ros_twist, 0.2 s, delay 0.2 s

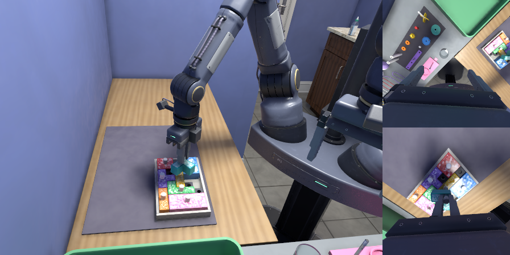R 433 -271 117, 0 0 -100, -98 -20 0, 13. L 430 117 334, 0 0 -100, 0 -100 0, 110. Base. Camera 871 143 627, -62 -55 -56, -70 71 7

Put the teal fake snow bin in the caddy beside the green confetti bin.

right_twist: {linear: {x: -0.054, y: 0.058, z: -0.003}, angular: {x: 0.00, y: 0.00, z: -1.28}}
right_gripper: {position: 0.000}
left_twist: {linear: {x: 0.000, y: 0.000, z: 0.000}, angular: {x: 0.00, y: 0.00, z: 0.00}}
left_gripper: {position: 0.110}
cmd_vel: {linear: {x: 0.000, y: 0.000}, angular: {z: 0.00}}
